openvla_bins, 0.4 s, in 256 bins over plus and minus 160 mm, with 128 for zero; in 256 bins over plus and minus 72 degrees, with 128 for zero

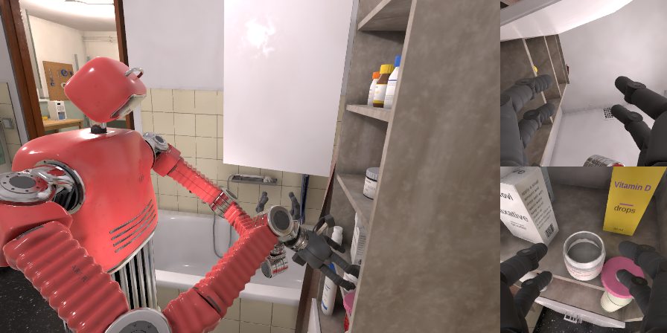R 241 253 638, 81 52 28, 14 29 -95, 76, tips 19 -47 147, 18 46 147, -18 47 147, -18 -46 147. L 87 97 764, 4 -96 -29, -100 -2 -5, 67, tips 18 41 147, 18 -41 147, -18 -41 147, -18 41 147. Camera 487, 4 -96 -29

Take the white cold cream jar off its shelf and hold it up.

155 142 137 128 128 128 155 128 128 128 128 128 128 128 128 128 128 128 128 128 128 128 128 128 128 135 128 128 128 128 128 128 128 128 128 128 128 128
